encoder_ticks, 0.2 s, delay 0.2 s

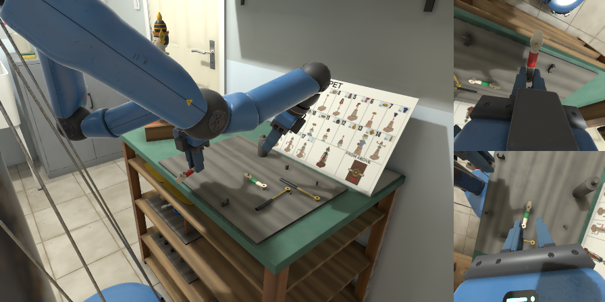R joints -17 41 60 26 -111 71, 572 31 143, -31 33 -89, 73 68 1, 29. L joints -25 -8 121 -7 -107 -129, 374 106 69, 13 7 -99, -47 88 0, 16. Torso joints 673. Base. Camera 190 -667 520, 30 84 -45, 94 -34 0
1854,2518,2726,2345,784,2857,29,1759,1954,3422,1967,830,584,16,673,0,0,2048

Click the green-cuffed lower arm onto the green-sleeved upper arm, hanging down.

1822,2523,2677,2248,793,2660,29,1759,1955,3421,1966,829,584,0,673,0,0,2048
